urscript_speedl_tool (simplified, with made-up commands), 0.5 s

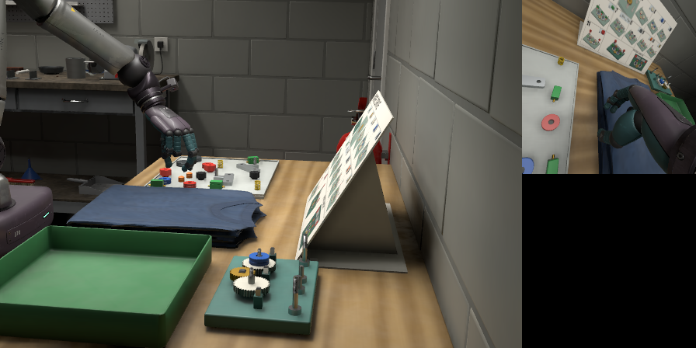R -185 323 1416, 1 100 0, 83 0 -56, 40, tips 15 19 124, 24 74 125, 6 75 125, -10 41 66, -21 39 60. Base. Camera 412, 0 24 97, 100 -2 0

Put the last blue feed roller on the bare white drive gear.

speedl(in_tool([0.111, -0.166, 0.051, 0.00, -0.01, 0.09]), a=5)
rq_move(147)
set_thumb([0.000, 0.000, 0.000])
set_index([0.000, 0.000, 0.000])
set_middle([0.000, 0.000, 0.000])
set_ring([0.000, 0.000, 0.000])
set_little([0.000, 0.000, 0.000])
set_base([0.000, 0.000, 0.000])
